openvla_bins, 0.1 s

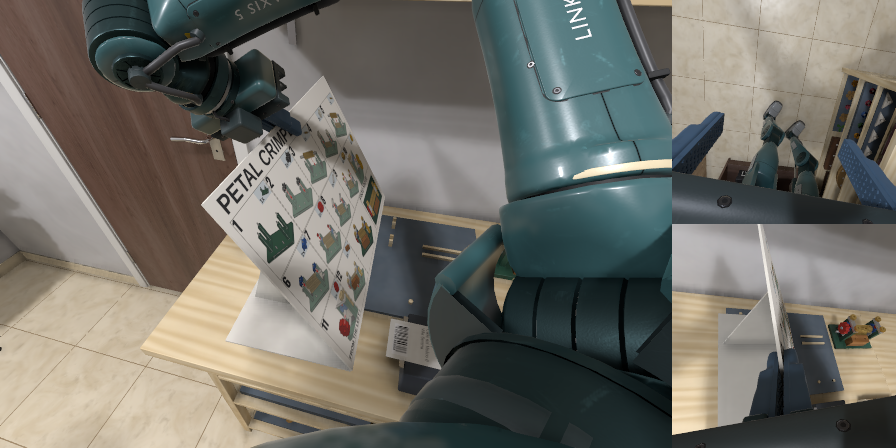R -66 -137 432, 50 7 86, 85 -24 -47, 3. L -466 261 149, 0 75 66, 32 -62 71, 110. Base. Head -42 41. Camera 593, 0 -76 -66

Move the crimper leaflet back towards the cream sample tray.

132 128 126 128 128 128 8 128 128 128 128 128 128 255 128 128 128 128 128
